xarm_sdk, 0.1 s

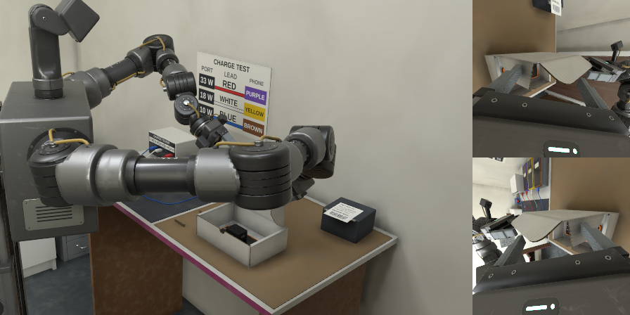R 573 -114 211, -14 81 -57, 47 -46 -75, 110. L 514 21 211, 49 -65 -58, 1 -66 75, 110. Base. Camera 86 -1129 690, 33 87 -35, 94 -34 5
right.set_servo_cartesian([572.9, -114.4, 211.4, -127.3, -18.6, 23.3])
right.set_gripper_position(850)
left.set_servo_cartesian([513.7, 21.4, 211.5, 127.8, -18.6, 23.6])
left.set_gripper_position(850)
base.move(0.0, 0.0, 0.0)

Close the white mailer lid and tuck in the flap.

right.set_servo_cartesian([580.7, -110.7, 213.7, -123.9, -9.6, 20.7])
right.set_gripper_position(819)
left.set_servo_cartesian([521.1, 25.2, 214.1, 123.8, -9.4, 26.0])
left.set_gripper_position(819)
base.move(-0.1, 0.0, 0.0)
